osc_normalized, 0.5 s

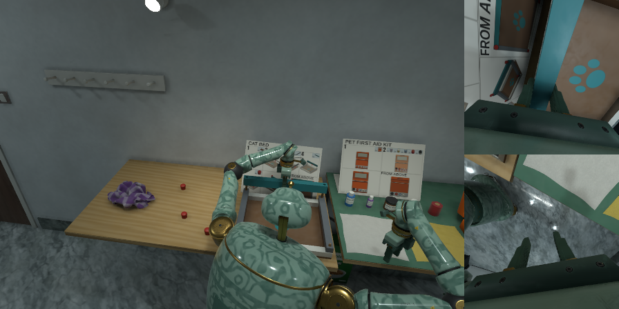R 455 -320 977, 0 -1 -100, 94 -35 0, 46. L 646 239 933, 0 0 -100, -87 -50 0, 30. Base. Camera -481 -319 1834, 67 54 -51, 63 -78 0

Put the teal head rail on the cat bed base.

[0.000, 0.000, 0.000, 0.000, 0.000, 0.000, 0.16, -0.003, -0.001, -0.174, 0.000, 0.000, 0.000, 0.64, 0.000, 0.000, 0.000]
